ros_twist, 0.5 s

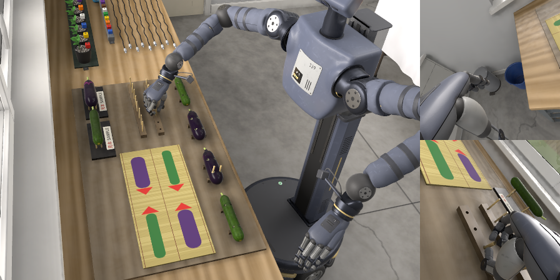R 520 -372 795, 12 5 -99, 90 43 13, 6, tips 17 32 106, 18 62 108, 6 44 74, -10 40 66, -21 39 60. L 430 510 973, 0 0 -100, -97 -22 0, 96, tips 15 12 123, 21 -106 124, 4 -106 125, -13 -107 122, -28 -104 102. Base. Camera 1068 981 2042, -37 -62 -69, -88 46 6

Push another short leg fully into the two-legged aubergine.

right_twist: {linear: {x: 0.000, y: -0.002, z: -0.001}, angular: {x: 0.00, y: 0.00, z: 0.00}}
right_gripper: {position: 0.000}
right_thumb: {thumb_x: 0.001, thumb_y: 0.011, thumb_z: -0.001}
right_index: {index_x: 0.000, index_y: -0.012, index_z: 0.000}
right_middle: {middle_x: 0.000, middle_y: 0.000, middle_z: 0.000}
right_ring: {ring_x: 0.000, ring_y: 0.000, ring_z: 0.000}
right_little: {little_x: 0.000, little_y: 0.000, little_z: 0.000}
left_twist: {linear: {x: 0.000, y: 0.000, z: 0.000}, angular: {x: 0.00, y: 0.00, z: 0.00}}
left_gripper: {position: 0.096}
left_thumb: {thumb_x: 0.000, thumb_y: 0.000, thumb_z: 0.000}
left_index: {index_x: 0.000, index_y: 0.000, index_z: 0.000}
left_middle: {middle_x: 0.000, middle_y: 0.000, middle_z: 0.000}
left_ring: {ring_x: 0.000, ring_y: 0.000, ring_z: 0.000}
left_little: {little_x: 0.000, little_y: 0.000, little_z: 0.000}
cmd_vel: {linear: {x: 0.000, y: 0.000}, angular: {z: 0.000}}
